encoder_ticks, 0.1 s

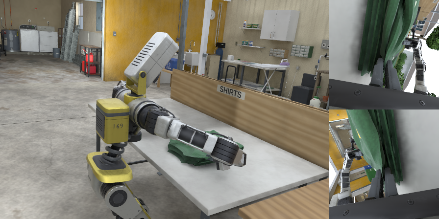R joints 79 64 -107 98 -17 51 -16, 400 -150 859, -4 93 -37, 2 -37 -93, 6. L joints 85 71 -115 106 -14 44 -18, 383 163 867, 5 -93 -37, 2 -37 93, 6. Torso joints 346. Base. Camera -463 -1200 1465, 47 84 -27, 88 -46 8
2945,2781,829,3169,1850,2624,1862,6,3016,2857,739,3259,1887,2552,1840,6,346,0,0,2048

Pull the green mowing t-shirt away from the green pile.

2934,2783,841,3165,1870,2634,1846,6,3001,2858,751,3252,1911,2564,1817,6,346,0,0,2048
